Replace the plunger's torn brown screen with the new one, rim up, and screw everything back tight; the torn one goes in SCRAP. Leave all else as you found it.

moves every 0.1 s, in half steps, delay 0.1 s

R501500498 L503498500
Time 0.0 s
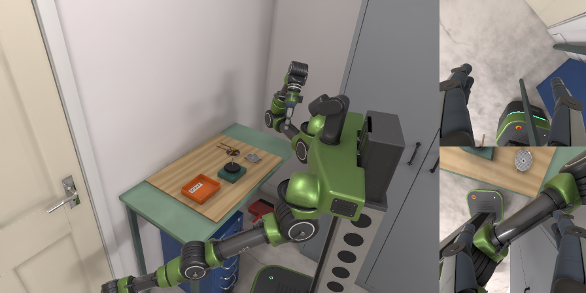C533 R588662552497600505526496596126t500425646i512574647m488574647e585684601 L409819414495600500504500600126t500575645i512426647m488426647e487723402

R501496498 L503494500
R501488498e494492498 L503486500e500490500
R503476500e496480499 L504474498e503482500
R504464498e496468499 L506462499e503468500
R504454498e496458499 L506450499e504460501
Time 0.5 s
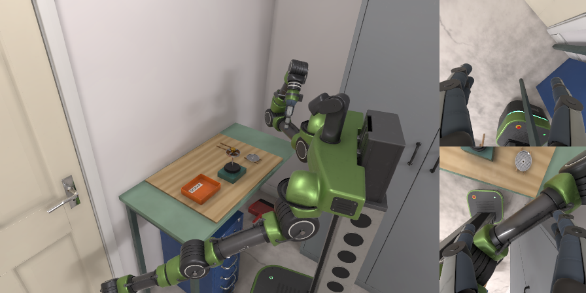C533 R588660552498600504526496596126t500425646i512574647m488574647e585682601 L408816414495600500504500600126t500575645i512426647m488426647e487721402

R502444497e494446498 L506440499e516476502
R501436498e493440499 L506434499e523486503
R501436498e493440499 L506436499e519480502
R503444500e494448498 L506444499e504456501
R503446500e494450498 L503444500e500446500
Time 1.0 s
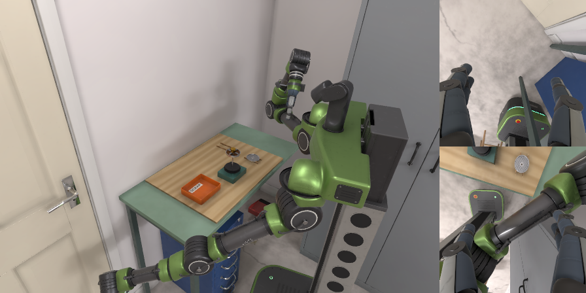C533 R588647552497600504526496596126t500425646i512574647m488574647e585670601 L409804414495600500504500600126t500575645i512426647m488426647e491716403

R503450500e494452498 L503448500e497442500
R501450498e494454498 L503448500e496444499
R502450497e494452498 L504448498e497446500
R502450497e494454498 L503448500e497444500
R502448497e494450498 L503446500e500448500
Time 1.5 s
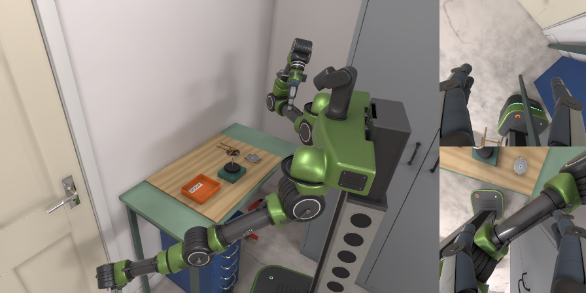C533 R588636552497600504526496596126t500425646i512574647m488574647e585659601 L409793414495600500504500600126t500575645i512426647m488426647e491705403

R503450500e494454498 L504448501e497446500
R503448500e494452498 L503446500e499446502
R503450500e494454498 L504450498e496444499
R501450498e494454498 L504448498e497446500
R502450497e494454498 L504448498e496442499
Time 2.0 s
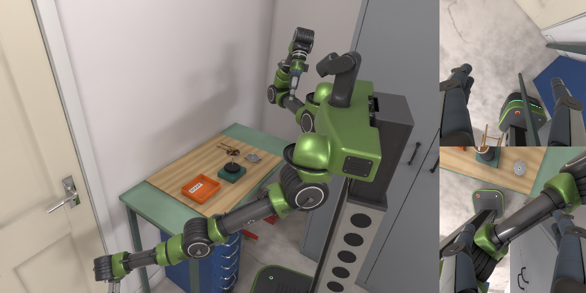C533 R588625552498600504526496596126t500425646i512574647m488574647e585648601 L409782414495600500504500600126t500575645i512426647m488426647e491695403

R502448497e494452498 L503446500e497442500
R504448498e494452498 L503446500e497444500
R503450500e494454498 L503448500e497444500
R503450500e494454498 L504448501e497446500
R501452498e492454497 L504450501e494442501
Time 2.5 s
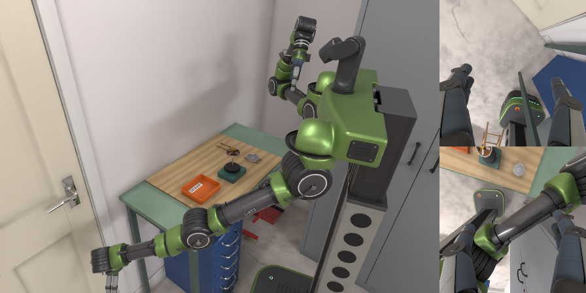C533 R588615552498600504526496596126t500425646i512574647m488574647e585637601 L409771414495600500504500600126t500575645i512426647m488426647e491684403

R501456498e492460497 L503454500e487430500
R502466497e492470497 L504464498e473410499
R502478497 L504476498e476428499
hold
R503496500
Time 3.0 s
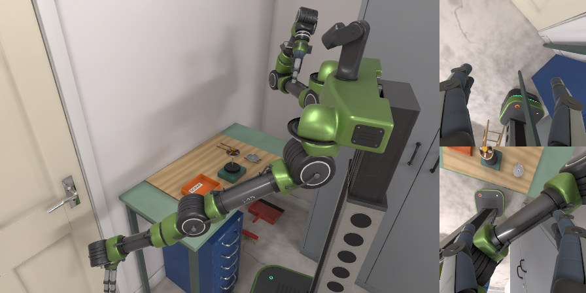C533 R588607552497600505526496596126t500425646i512574647m488574647e585629601 L409763414495600500504500600126t500575645i512426647m488426647e488668402

hold
hold
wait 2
R502494497 L504492498e500494500
R502486497e492488497 L504482498e500486500
R501472498e494476498 L504470498e500472500
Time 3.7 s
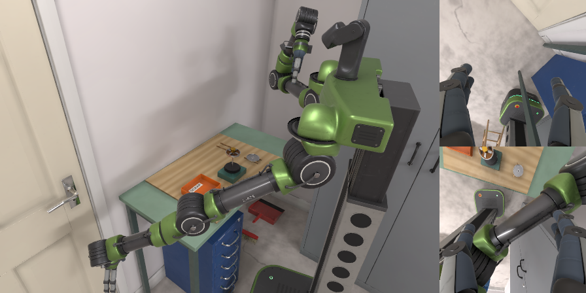C533 R588607552498600504526496596126t500425646i512574647m488574647e585628601 L409763414495600500504500600126t500575645i512426647m488426647e487667402

R503460500e494464498 L504458501e499460502
R504450498e494452498 L506448499e513474503
R504440498e493442499 L506436499e523490503
R502442497e491444498 L507438501e522484502
R501442498e491446498 L506440499e512466502
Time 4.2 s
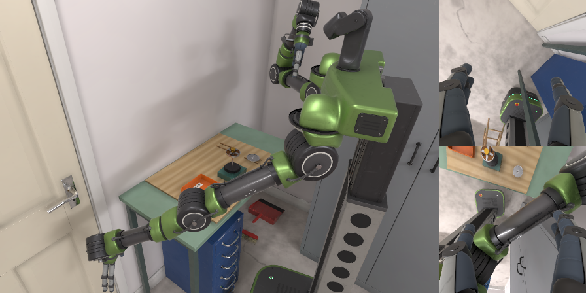C533 R588598552498600504526496596126t500425646i512574647m488574647e585620601 L408755414495600500504500600126t500575645i512426647m488426647e489663402

R501446498e492450497 L506444499e502450501
R503446500e494450498 L504446498e497444500
R504450498e494452498 L504448498e494440501
R504448498e494452498 L503446500e494442501
R502450497e494454498 L503448500e494442501
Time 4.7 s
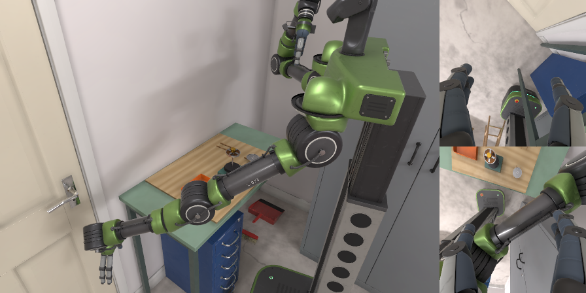C533 R588586552498600504526496596126t500425646i512574647m488574647e585608601 L409743414495600500504500600126t500575645i512426647m488426647e491654403

R501450498e492454497 L503448500e497446500
R501452498e492456497 L506452499e497446500
R503450500e494454498 L506448499e499446502
R504448498e494450498 L506446499e497444500
R504446498e494450498 L504442498e497444500
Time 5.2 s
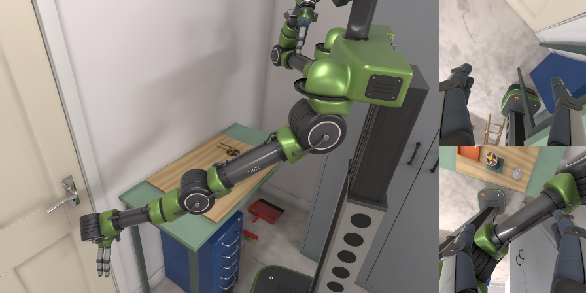C533 R587576552497600504526496596126t500425646i512574647m488574647e585597601 L409732414495600500504500600126t500575645i512426647m488426647e491644403

R504446498e492450497 L504444498e497442500
R502448497e492452497 L504446498e494440501
R502448497e492452497 L503446500e494442501
R502452497e492454497 L503448500e494442501
R503450500e492454497 L504448501e497446500
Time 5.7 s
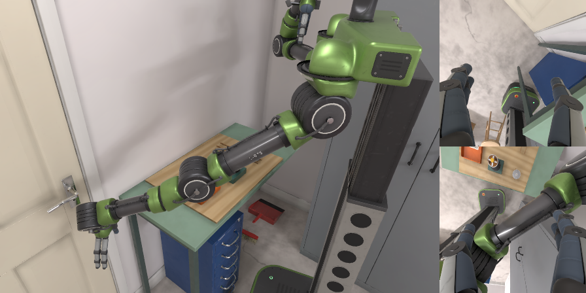C533 R588564552497600504526496596126t500425646i512574647m488574647e585586601 L409721414495600500504500600126t500575645i512426647m488426647e491632402

R503450500e494454498 L506448499e497444500
R503450500e492454497 L506448499e494438501
R504456498e492460497 L504454498e478412498
R502466497e492470497 L504464498e471410498
R502480497 L504478498e477434500
